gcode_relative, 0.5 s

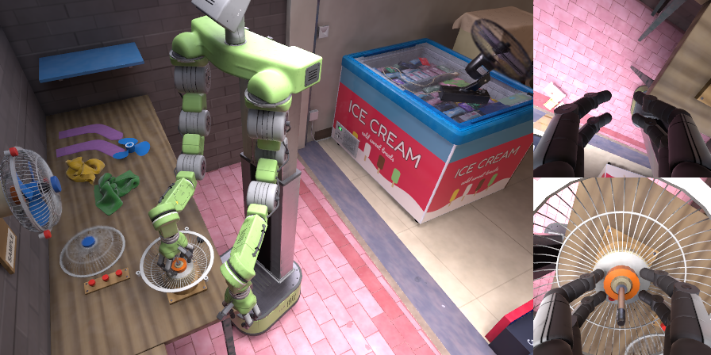R 448 125 124, 0 0 -100, 99 15 0, 49, tips 18 -32 146, 18 33 146, -18 32 146, -18 -32 146. L 410 424 125, 0 -1 -100, 13 -99 1, 30, tips 18 23 147, 18 -23 147, -18 -23 146, -18 23 147. Base. Camera 717 860 1196, -51 -53 -68, -72 69 0

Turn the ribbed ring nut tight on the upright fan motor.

T1 G91 G1 X-0.3 Y0.0 Z-4.3 A0.2 B-0.2 C38.4 S37.0
T1 M100 (thumb) 0.0 9.0 -0.1
T1 M100 (index) 0.0 -8.3 1.0
T1 M100 (middle) 0.0 -7.4 1.2
T1 M100 (ring) 0.0 7.8 1.0
T2 G91 G1 X0.0 Y0.0 Z0.0 A0.0 B0.0 C0.0 S30.2
